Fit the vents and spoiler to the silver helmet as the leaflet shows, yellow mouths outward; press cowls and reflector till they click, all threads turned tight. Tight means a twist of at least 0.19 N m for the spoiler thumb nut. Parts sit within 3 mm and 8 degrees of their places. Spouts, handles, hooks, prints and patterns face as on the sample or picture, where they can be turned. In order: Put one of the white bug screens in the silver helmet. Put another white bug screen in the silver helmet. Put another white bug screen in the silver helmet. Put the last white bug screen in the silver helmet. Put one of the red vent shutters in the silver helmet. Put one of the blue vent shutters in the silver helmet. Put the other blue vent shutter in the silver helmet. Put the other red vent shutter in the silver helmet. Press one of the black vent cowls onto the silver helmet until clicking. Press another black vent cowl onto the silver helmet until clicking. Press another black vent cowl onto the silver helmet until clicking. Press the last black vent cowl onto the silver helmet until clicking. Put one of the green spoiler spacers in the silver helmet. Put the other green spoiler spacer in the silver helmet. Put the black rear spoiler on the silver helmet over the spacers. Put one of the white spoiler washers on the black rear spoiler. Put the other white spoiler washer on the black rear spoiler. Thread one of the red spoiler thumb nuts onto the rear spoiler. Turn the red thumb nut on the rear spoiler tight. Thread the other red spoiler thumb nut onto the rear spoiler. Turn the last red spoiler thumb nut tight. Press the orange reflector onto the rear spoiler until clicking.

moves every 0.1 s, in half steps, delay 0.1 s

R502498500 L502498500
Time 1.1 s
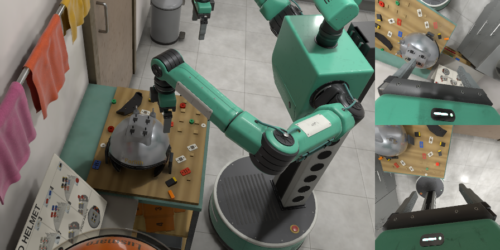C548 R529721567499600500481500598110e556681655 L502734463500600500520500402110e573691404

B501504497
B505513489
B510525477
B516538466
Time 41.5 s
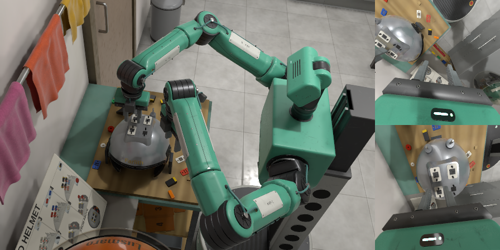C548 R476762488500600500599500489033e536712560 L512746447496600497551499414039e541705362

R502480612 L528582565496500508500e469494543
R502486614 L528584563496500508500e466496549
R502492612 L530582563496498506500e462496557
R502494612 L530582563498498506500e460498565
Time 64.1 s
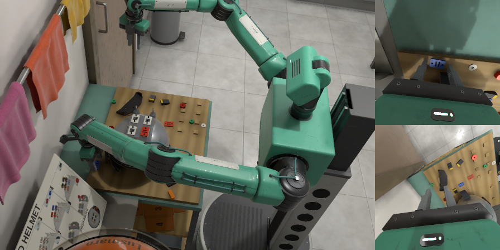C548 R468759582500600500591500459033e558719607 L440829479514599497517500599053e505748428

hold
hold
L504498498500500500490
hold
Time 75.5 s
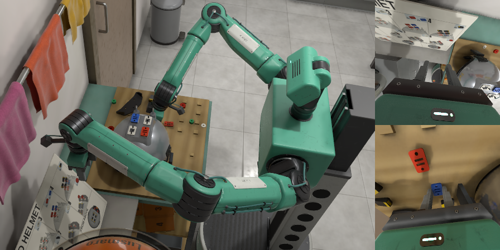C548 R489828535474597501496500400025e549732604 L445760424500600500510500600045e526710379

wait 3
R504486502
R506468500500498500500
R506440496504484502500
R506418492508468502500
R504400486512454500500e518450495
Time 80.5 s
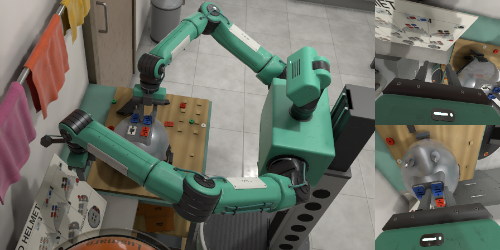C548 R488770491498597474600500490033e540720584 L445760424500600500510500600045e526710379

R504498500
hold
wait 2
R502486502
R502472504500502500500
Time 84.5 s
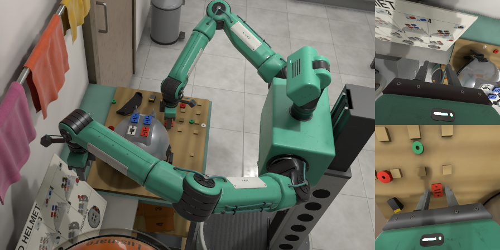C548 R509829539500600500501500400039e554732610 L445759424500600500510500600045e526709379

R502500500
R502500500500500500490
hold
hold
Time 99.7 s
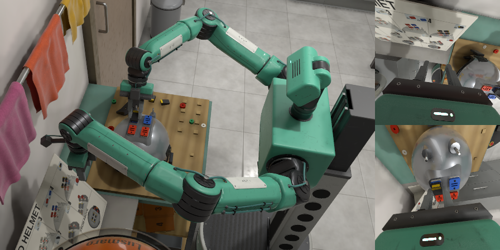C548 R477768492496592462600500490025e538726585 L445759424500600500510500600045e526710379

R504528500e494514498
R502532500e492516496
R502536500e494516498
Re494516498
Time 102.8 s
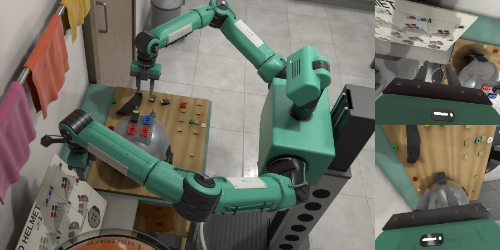C548 R483780537498599487599500486040e554728608 L445759424500600500510500600045e526710379

R517572592516504497500e525526535
R517574590514504498500
R517574588512504498500
R515576586510502500500
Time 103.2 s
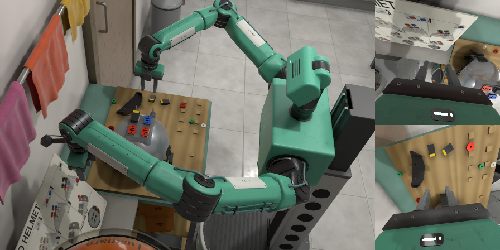C548 R486796557500600497599500483040e560734616 L445759424500600500510500600045e526710379

R515576582506502500500
R514574572
R514568560
R509558542e512522514
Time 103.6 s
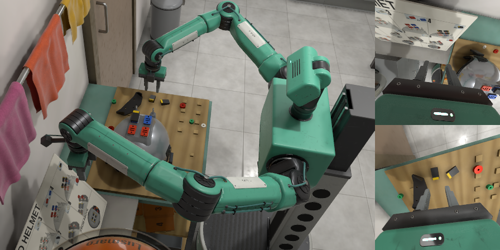C548 R488812572500600500598500482040e566742623 L445759424500600500510500600045e526710379

R507548528
R504534514
R504522506
R502510500
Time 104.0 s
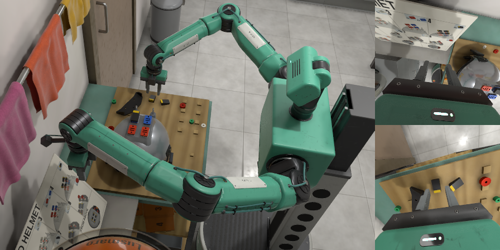C548 R489820576500600500598500483040e567744624 L445759424500600500510500600045e526710379

hold
hold
R502498500
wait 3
R498512500500502500500
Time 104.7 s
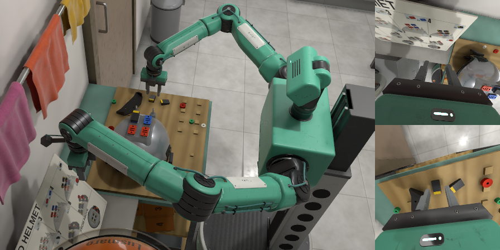C548 R489821576500600500598500482040e567745624 L445759424500600500510500600045e526710379

R496524500
R498532500500502500500
R502530500
R502522500
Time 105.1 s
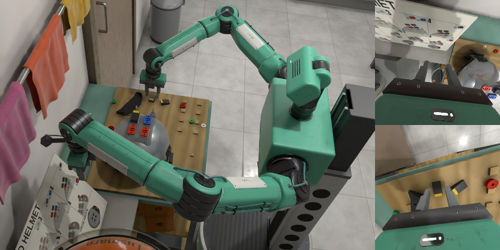C548 R488826576500600500598500481040e566747624 L445759424500600500510500600045e526710379

R502512500
hold
hold
R502498500500500500475
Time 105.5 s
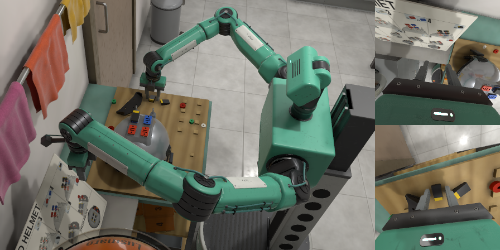C548 R488829576500600500598500481040e566748624 L445759424500600500510500600045e526710379

hold
hold
hold
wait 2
R502484500
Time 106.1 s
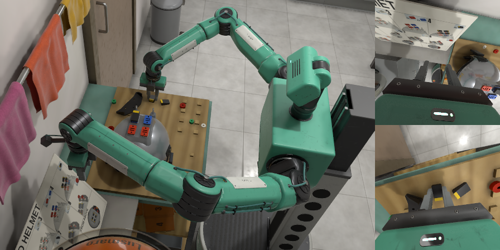C548 R488829576500600500598500481025e566748624 L445759424500600500510500600045e526710379

R500468496
R497444482
R497428466e485468484
R492418444e475460475
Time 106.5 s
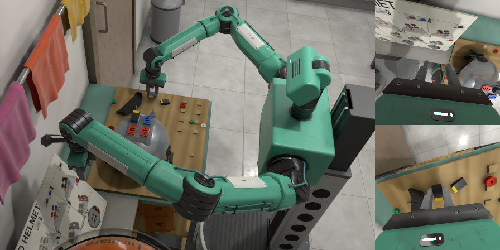C548 R488819573500600500598500481025e565744623 L445759424500600500510500600045e526710379

R490418424e465460465
R487422414
R487422414500498500500
R485422416500496500500
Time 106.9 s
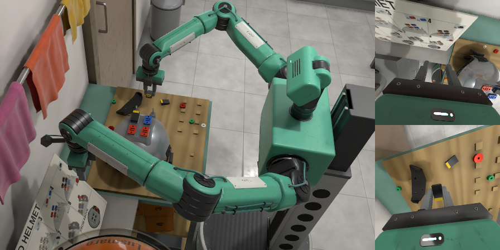C548 R485802557500600500598500482025e558736615 L445760424500600500510500600045e526710379

R485420416500496500500
R485420418500494500500
R485418418500492500500e462458439
R485420418500492500500e464458435
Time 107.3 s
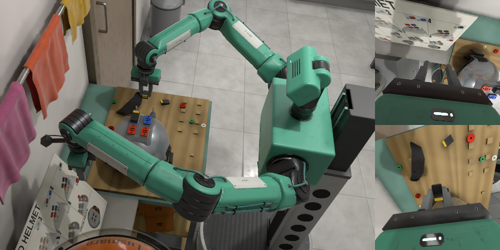C548 R482786539500600500599500486025e550727604 L445759424500600500510500600045e526710379

R485420416498492502500e466462433
R487426414
R487430410500496500500
R489438406
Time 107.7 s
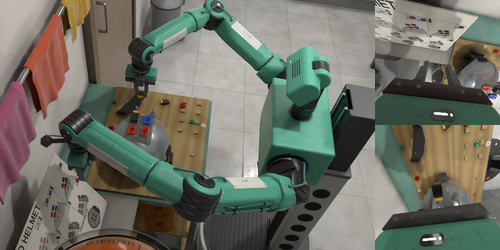C548 R479770521500600500600500490025e543719589 L445759424500600500510500600045e526710379

R491446400
R491456396
R493464394e473482407
R495478398e475488407
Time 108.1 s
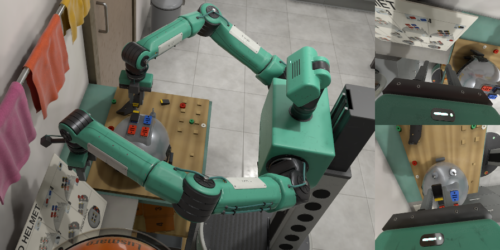C548 R477761499501600500600499490025e537715570 L445759424500600500510500600045e526710379

R495490406e479496415
R495506422
R498516442
R501522464
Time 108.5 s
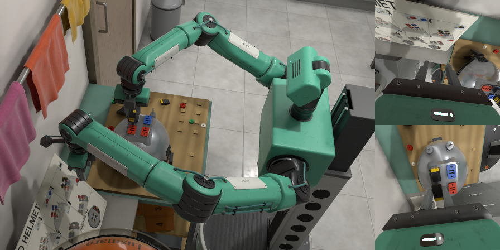C548 R476761482501600500600499490025e533715555 L445760424500600500510500600045e526709379

R501522480
R502518494
R504514498
R504508502
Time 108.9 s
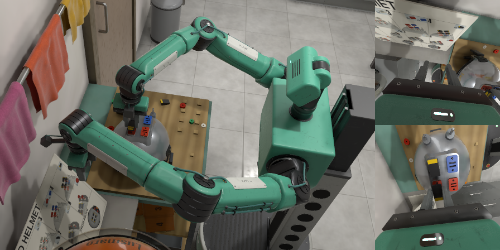C548 R475765479500600500600500490025e532716553 L445759424500600500510500600045e526709379

hold
hold
R502498502
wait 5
R504498504
hold
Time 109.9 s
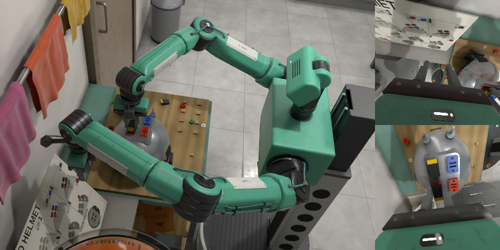C548 R475766479500600500600500491025e532717554 L445760424500600500510500600045e526709379

hold
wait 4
R502502502
R502504502
R504506502
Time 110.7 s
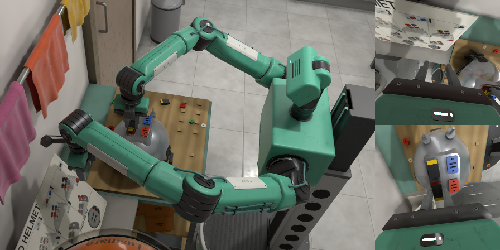C548 R475767479500600500600500491025e532717554 L445759424500600500510500600045e526709379

R504504504
R502506504
R502506502
R502510502
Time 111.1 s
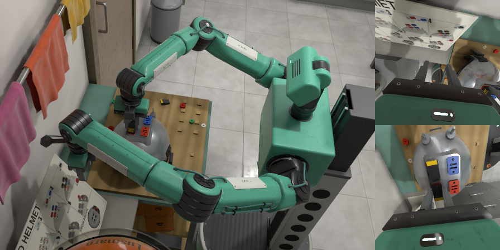C548 R476768479500600500600500490025e532718554 L445759424500600500510500600045e526709379

R502514502500502502500
R504520502
R504528502500500500500
R502532502
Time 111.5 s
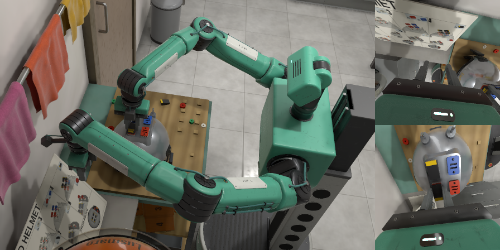C548 R476769479499600499599501490025e532718555 L445759424500600500510500600045e526709379

R502536502
R502538502
hold
hold
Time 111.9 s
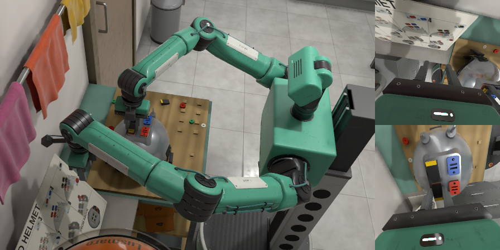C548 R476769479499600499599501490025e532718555 L445759424500600500510500600045e526710379

hold
R502524502
R502514502
R502506502
R502500502500500500510
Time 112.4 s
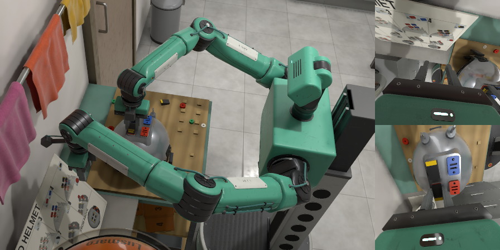C548 R476769479500600500599500490025e532718555 L445760424500600500510500600045e526710379

R502498502500500500508
hold
hold
hold
